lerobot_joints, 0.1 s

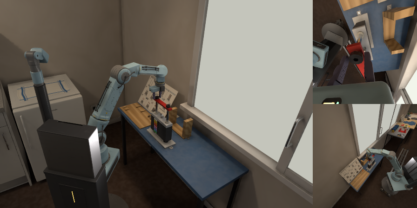R joints 29 29 -8 79 -21 87 75, 515 -303 330, 0 0 -100, 68 -73 -1, 40. Torso joints 450. Base. Camera -909 -572 1108, 85 17 -50, 22 -98 3
{"j1.pos": 28.7, "j2.pos": 28.5, "j3.pos": -7.9, "j4.pos": 78.8, "j5.pos": -21.4, "j6.pos": 87.1, "j7.pos": 74.7, "grip.pos": 55, "t1.pos": 450.3, "forward.pos": 0.0, "left.pos": 0.0, "turn_left.pos": 0.0}

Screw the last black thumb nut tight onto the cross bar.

{"j1.pos": 32.6, "j2.pos": 28.2, "j3.pos": -0.3, "j4.pos": 78.9, "j5.pos": -25.2, "j6.pos": 86.8, "j7.pos": 53.4, "grip.pos": 55, "t1.pos": 449.8, "forward.pos": 0.0, "left.pos": 0.0, "turn_left.pos": 0.0}
